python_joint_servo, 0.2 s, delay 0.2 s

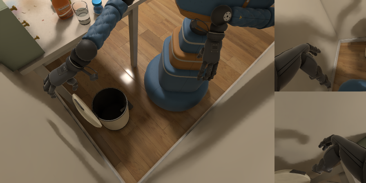R joints 7 27 17 80 -15 -55 54, 459 -640 766, 12 -23 -97, 48 -84 26, 67, tips 17 5 123, 27 88 125, 6 88 125, -16 89 121. L joints 16 6 -76 105 -23 -92 74, 294 -51 748, -1 0 -100, -100 0 1, 96, tips 17 13 122, 29 -106 124, 6 -107 125, -18 -107 121. Torso joints 385. Camera 712 -328 1365, -41 -1 -91, -5 100 1
right.servo_j([0.130, 0.472, 0.291, 1.398, -0.259, -0.962, 0.935])
right.gripper.move(0.067)
right.move_thumb(0.017, 0.005, 0.123)
right.move_index(0.027, 0.088, 0.125)
right.move_middle(0.006, 0.088, 0.125)
right.move_ring(-0.016, 0.089, 0.121)
left.servo_j([0.280, 0.107, -1.322, 1.826, -0.394, -1.609, 1.288])
left.gripper.move(0.096)
left.move_thumb(0.017, 0.013, 0.122)
left.move_index(0.029, -0.106, 0.124)
left.move_middle(0.006, -0.107, 0.125)
left.move_ring(-0.018, -0.107, 0.121)
torso.move(0.385)

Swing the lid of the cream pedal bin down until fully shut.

right.servo_j([0.126, 0.449, 0.337, 1.445, -0.255, -0.968, 0.896])
right.move_thumb(0.017, 0.005, 0.124)
right.move_ring(-0.017, 0.089, 0.121)
left.servo_j([0.287, 0.111, -1.327, 1.842, -0.388, -1.619, 1.291])
torso.move(0.342)
